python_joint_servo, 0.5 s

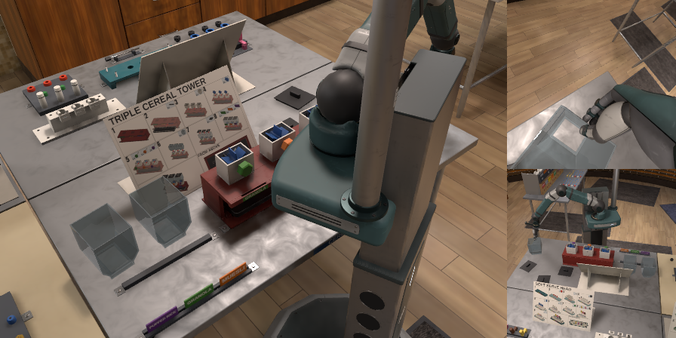R joints 98 58 81 33 88, 19 -613 922, 57 -18 -80, -81 1 -58, 7, tips 15 35 124, 21 55 125, 4 58 125. Torso joints 763. Base. Camera -217 823 1811, 40 -63 -66, -86 -51 -4
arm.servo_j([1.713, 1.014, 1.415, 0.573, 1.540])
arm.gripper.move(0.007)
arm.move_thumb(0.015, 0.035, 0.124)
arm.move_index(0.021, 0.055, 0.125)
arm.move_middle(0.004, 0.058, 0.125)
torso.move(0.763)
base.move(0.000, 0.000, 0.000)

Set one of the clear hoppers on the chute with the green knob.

arm.servo_j([1.714, 0.966, 1.432, 0.603, 1.539])
arm.gripper.move(0.000)
arm.move_thumb(0.018, 0.055, 0.117)
arm.move_index(0.020, 0.040, 0.119)
arm.move_middle(0.004, 0.048, 0.121)
